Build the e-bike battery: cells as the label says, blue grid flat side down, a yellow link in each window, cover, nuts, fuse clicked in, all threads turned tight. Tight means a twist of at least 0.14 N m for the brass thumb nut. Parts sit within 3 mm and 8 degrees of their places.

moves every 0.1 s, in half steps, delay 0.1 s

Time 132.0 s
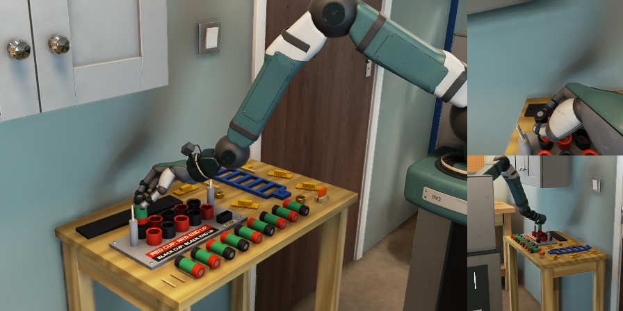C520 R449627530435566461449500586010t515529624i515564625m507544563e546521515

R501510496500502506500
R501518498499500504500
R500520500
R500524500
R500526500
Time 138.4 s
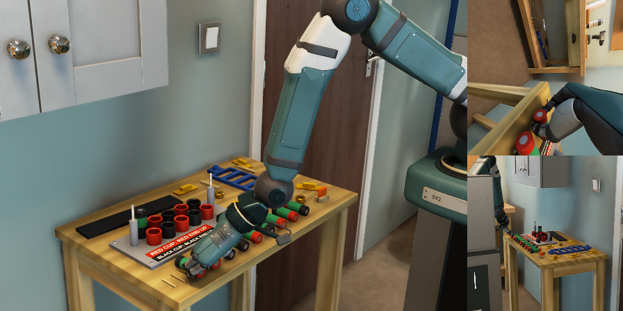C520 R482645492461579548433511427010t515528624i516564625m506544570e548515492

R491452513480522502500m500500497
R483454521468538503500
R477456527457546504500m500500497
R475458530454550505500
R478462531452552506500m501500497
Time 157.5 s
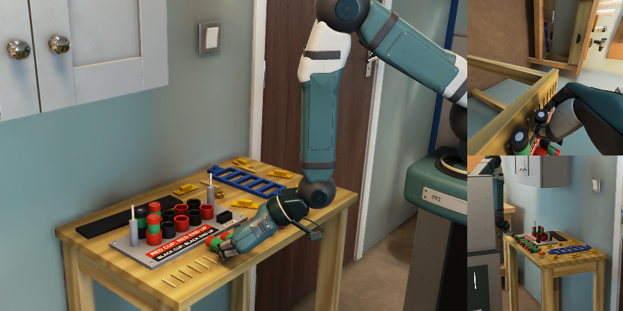C520 R497642510449563559431511428010t515529624i515564625m507543569e549513501

R468454520452540501500m500500497
R466456520449544502500
R467458522446546501500m500500497
R467462524447548503500
R466466526447548505500
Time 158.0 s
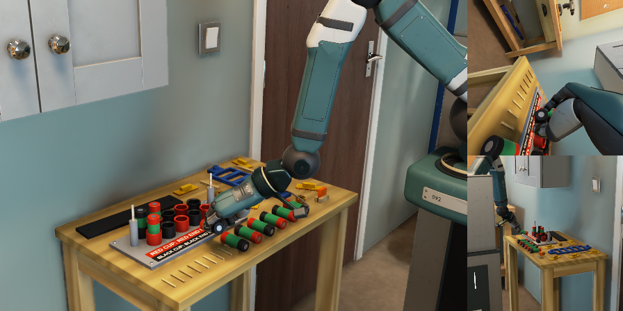C520 R490631514468585541410485460010t515529624i515564625m507544565e558504505

R464472527447548505500m500501498
R464478527447548505500
R462482527448548507500
R463488529448548509500
R463492531448548509500
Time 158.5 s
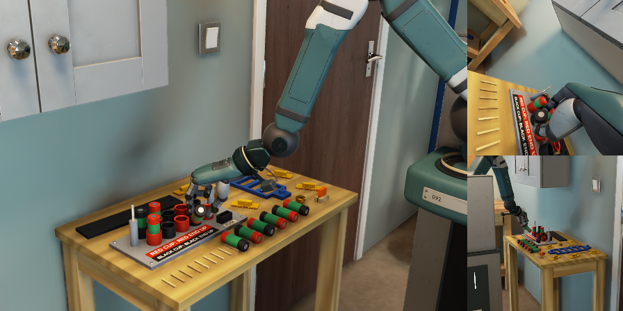C520 R481626520474596510404473511010t515529624i515564625m507544563e560503509

R463494531448548509500
R461496532448548509500
R461498532448548509500
R463498531449548510500
R466502528453544509500
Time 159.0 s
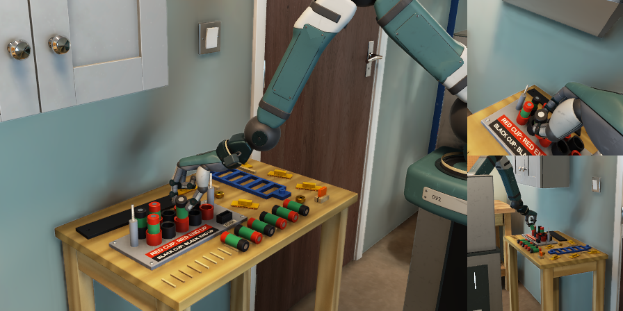C520 R471624526464591478422484560010t515529624i515564625m507544563e556507513

R470504525457540510500
R480510518469528507500
R489514512483518505500
R498512507492508502500
R499504504
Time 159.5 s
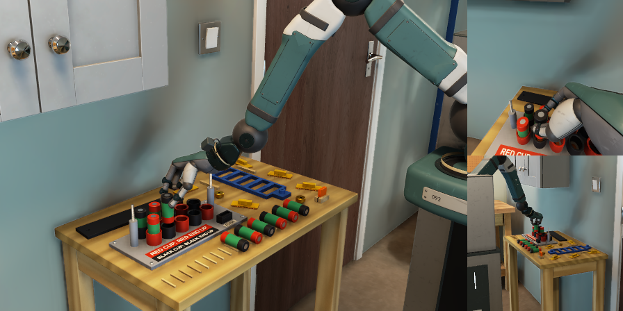C520 R464626530451580465441500581010t515529624i515564625m507544563e553511515

hold
hold
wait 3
R501506498
R501512498498502501500
R501518498
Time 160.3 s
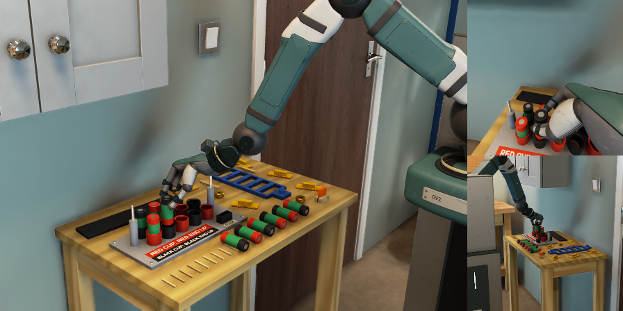C520 R465628530451579464442500581010t515529624i515564625m507544563e553512515

R502520499
R500524500
R500526500
R500524500
R500516500
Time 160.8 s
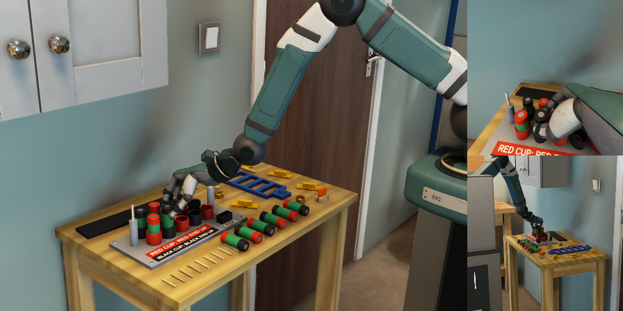C520 R464634530450579464442500581010t515529624i515564625m507544563e549516516

R502510499
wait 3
Rt501507498i501493498
Rt500499500i500499500
Rt500498500i500502500
Rt500496500i500504500
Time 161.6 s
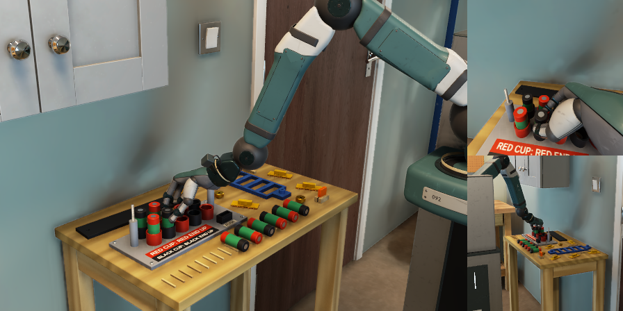C520 R465635530450579464442500581012t515528624i515566626m507544563e549517516

hold
hold
Rm500499504
Rt500499500m500499506
R500490500m499500506
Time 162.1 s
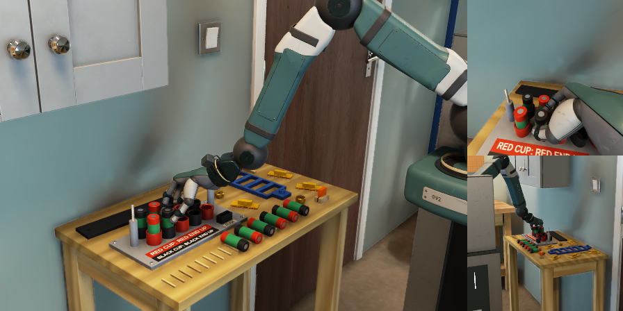C520 R465635530450579464442500581017t515525624i515569625m507544565e549517516

R500470500m499500506
R499456498510492497500m500500503
R498456494523478493500m500500502
R501466481537466490500t501499500i500501500m500500502
R506480463542456488500
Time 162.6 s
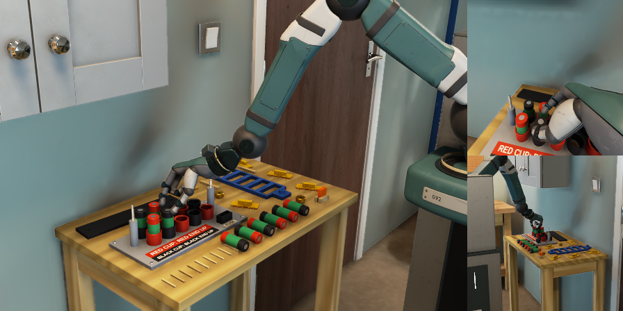C520 R465627530456584468434494575017t515524624i515570625m506543571e554510514

R512490447547450489500t500499500m500500502
R513496436547448489500m500500502
R514498434547446489500
R516500433547446491500
R516500433545446491500
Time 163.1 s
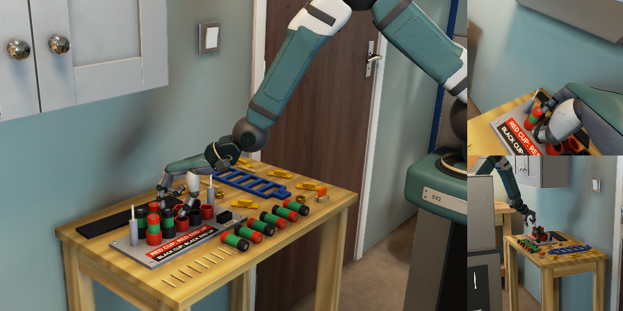C520 R469626517475596491408479533019t515523624i515571626m506543574e556506507

R516498433546446493500
R517500435546446493500
R519502434545446496500
R519502434545446498500
R521502434545444498500
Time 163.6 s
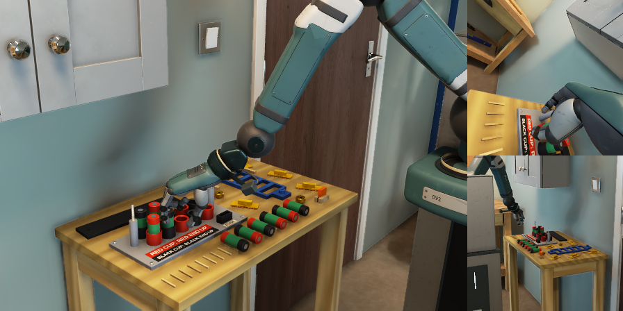C520 R473626502478595520404482477019t515523624i515571626m506543574e558504499

R519506436546444499500
R518514441544446502500
R516532454540452501500
R510550470534462501500
R506554484523474502500
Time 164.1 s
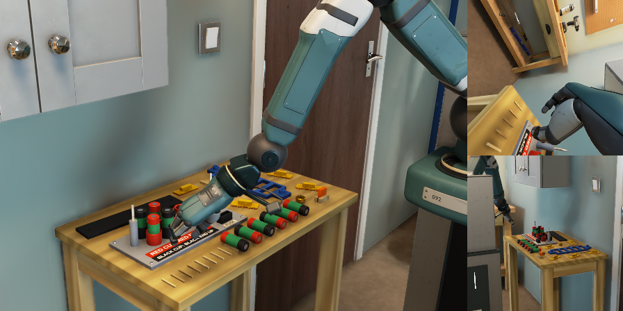C520 R477630489463583542426500433019t515523624i515571626m506543574e555507492

R502542493515484500500
R501524498
R501510498502498499500
hold
hold
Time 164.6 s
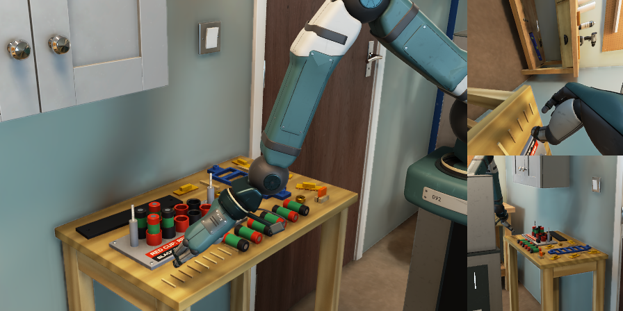C520 R477637488458579545433507426019t515523624i515571626m506543574e552511491

hold
B496500500
B486500500
B470500500
B456500500
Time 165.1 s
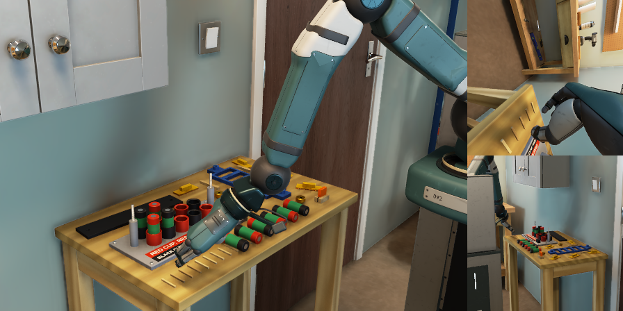C520 R481638491459579546433507426019t515523624i515571626m506543574e555511495

B445500500
B441500500
B441500500
B447500500
B456500499
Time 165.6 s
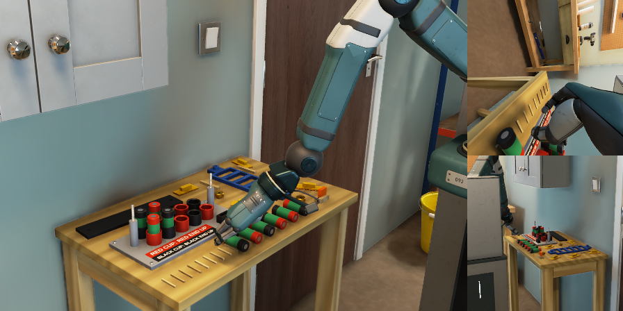C520 R501637513458579545433507426019t515523624i515571626m506543574e575511516

B470500499
B486500500
R498502499
hold
hold
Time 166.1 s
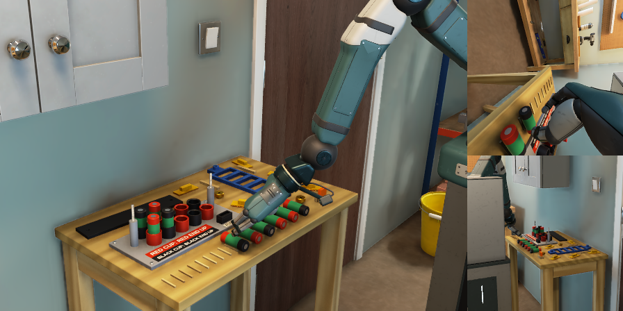C520 R506637518458579546433507426019t515523624i515571626m506543574e580511522

hold
hold
hold
R499510498
R497518497
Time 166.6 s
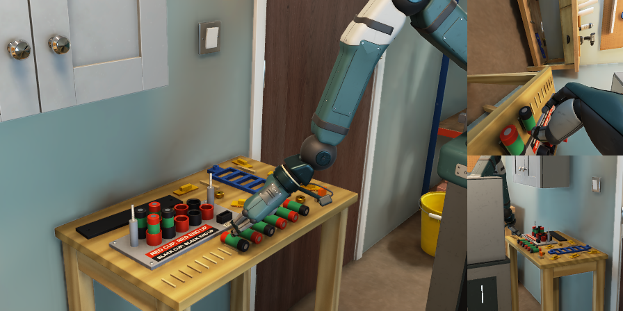C520 R506638519458579545433507426019t515523624i515571626m506543574e580511522

R497516497501500502500
hold
hold
R499500498500500500500
R499500498
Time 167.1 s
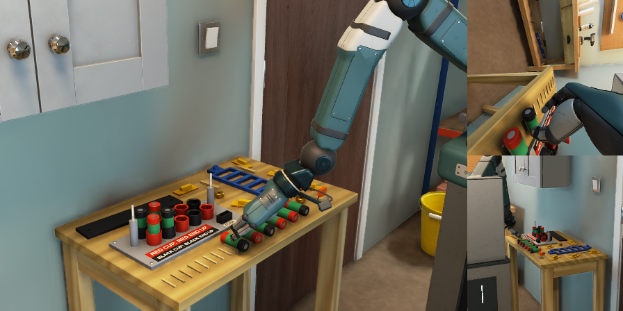C520 R505640518458579545433506426019t515523624i515571626m506543574e578513521

hold
hold
hold
R501518502
R502534501
R502536501
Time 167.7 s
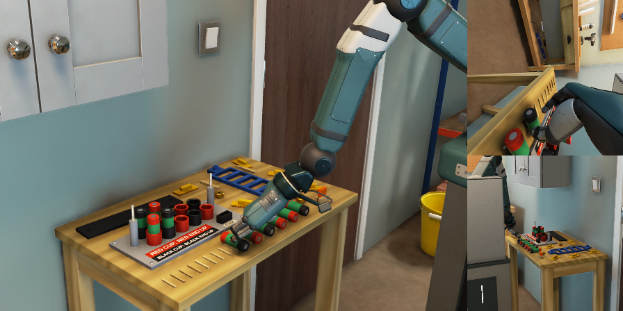C520 R506643518458579545433506426019t515523624i515571626m506543574e576515521

R500526500t500505500i500495500
R500514500
Ri500495500
Rt500504500i500495500
Rt500499500i500494500
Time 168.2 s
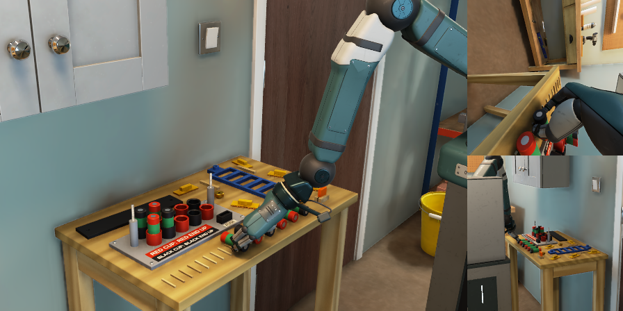C520 R506647518458578545433506426012t515527624i516566626m506543574e574518521

Rt500504499i500495499
Rt501510498i501491497m500500497
Rt502516495i502488495
R500496500t501515496m500500497
R499480502t501516496i502486496m500500497
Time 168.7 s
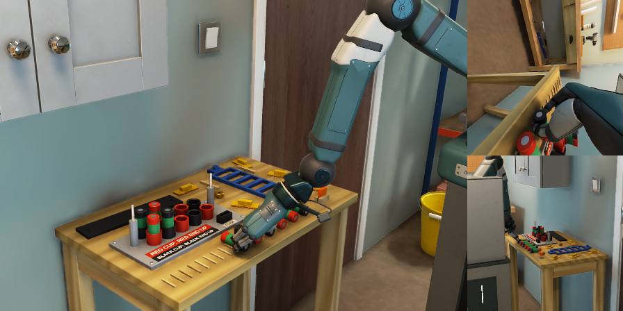C520 R506646518458579545433506426010t515529624i516564625m506543571e575518521

R497462503496506499500m500500497
R484452511481520499500m500500497
R474452518467534501500
R463456525457544502500m500500497
R460458528453550503500
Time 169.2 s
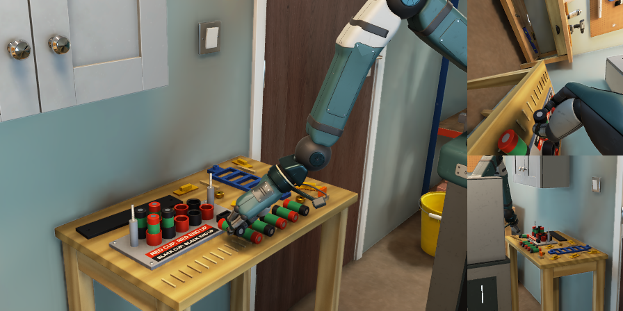C520 R501636521466587537419493442010t515529624i515564625m507543567e579511524

R461460530449550504500
R461462530450550506500m500500497
R459468531450550506500
R457474533450548506500
R456480535448548507500m500501499
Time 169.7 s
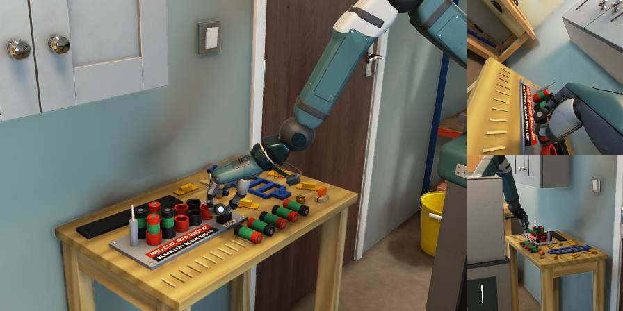C520 R491628528473596508404473491010t515529624i515564625m507543563e580510529

R455484538448548509500
R453490538446546509500
R453496538447546511500
R451498539447544511500
R453498540445544512500
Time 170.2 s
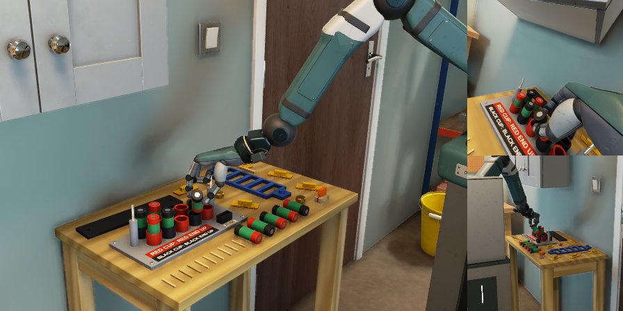C520 R478625536462589476413474543010t515529624i515564625m507544563e576516535

R451498541446544513500
R453500538446542513500
R456504535449538512500
R463506531456532513500
R475512522469522509500
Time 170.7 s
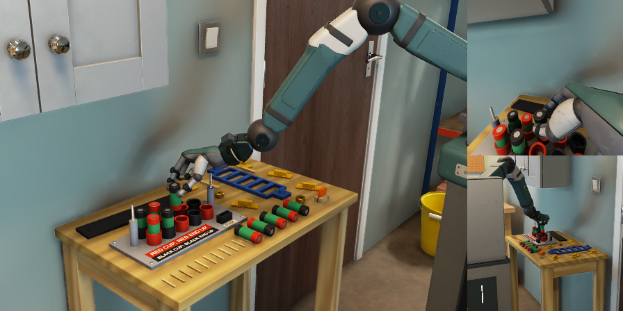C520 R466625544441568456437494577010t515529624i515564625m507544563e571524539

R485514515481514505500
R494510508
hold
hold
hold
hold
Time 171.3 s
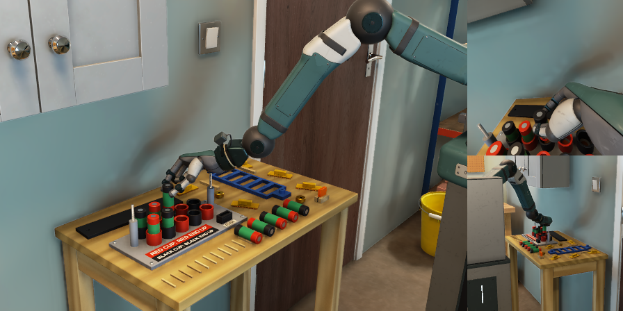C520 R464627546437563455441500581010t515529624i515564625m507544563e569527540

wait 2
R500506500
R499514498
R499520498
R500520500
R500524500
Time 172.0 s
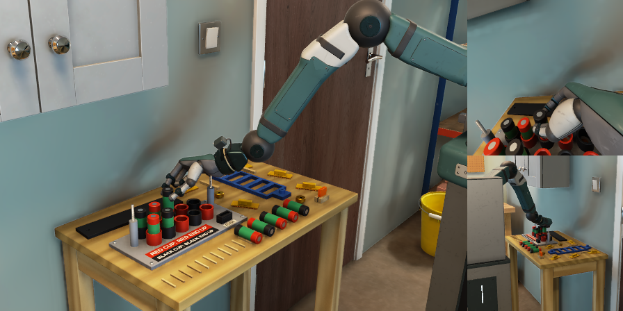C520 R464630546437563454441499581010t515529624i515564625m507544563e568530540

R502526499
R502524499
R500516500
R500510500
Rt500514496m500501500
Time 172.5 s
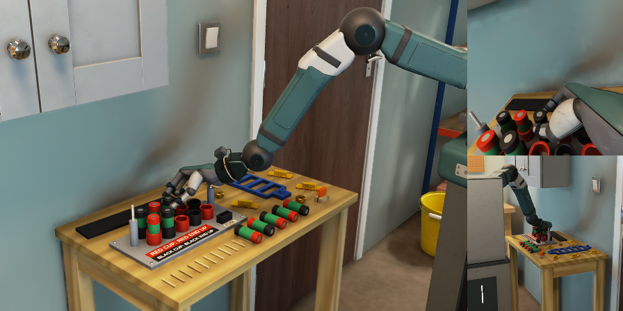C520 R464635546437563454441499581010t515529624i515564625m507544563e567534540

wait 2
Rt500507498i501492498
Rt501500500i500499500m500499500
Rt500498500i500502500
Rt500496500i500504500
Rt500496500i500504500
hold
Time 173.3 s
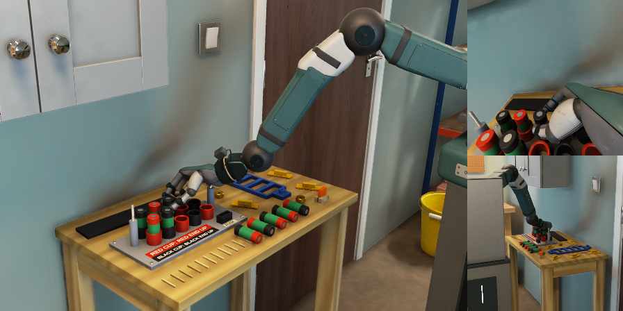C520 R464635545437563454441500581015t515526624i515568626m507544563e567534540

Rm500499504
Rm500499506
R500488500m500500506
R500468500m500500506
R500454500512492499500m500500503
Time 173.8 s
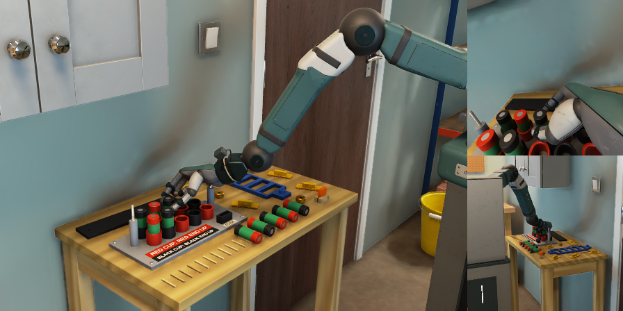C520 R464634545437563454441500581018t515524624i515570626m507543569e567531540

R503454497532482495500m500500502
R516464489547470491500t500499500i500501500m500500502
R538478481557464488500
R557490473561460489500m499500502
R564494469563456488500m499500502
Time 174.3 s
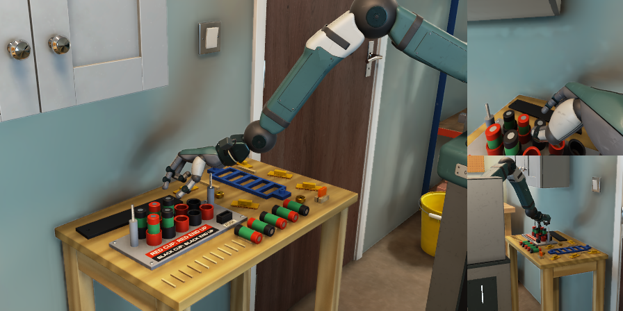C520 R469626544450580467425479562019t515523624i515571626m507543573e573521538

R565496467563456488500
R567498466561456489500
R569500466560454491500
R567500466560454491500
R567500466560452491500
